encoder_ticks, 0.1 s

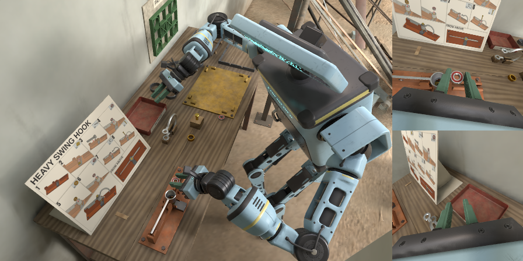R joints 104 77 -80 128 -139 49 57, 555 -323 158, 80 15 -58, 18 -98 0, 26. L joints 81 38 -55 109 -124 53 10, 588 71 113, 53 -62 -58, -76 -65 0, 30. Torso joints 383. Base. Camera 698 565 1001, -22 -60 -77, -94 34 1
3227,2928,1133,3500,468,2610,2694,26,2967,2480,1424,3289,637,2655,2164,30,383,0,0,2048

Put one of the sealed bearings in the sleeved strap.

3227,2928,1133,3500,468,2610,2693,26,2972,2480,1439,3257,608,2664,2194,0,383,0,0,2048
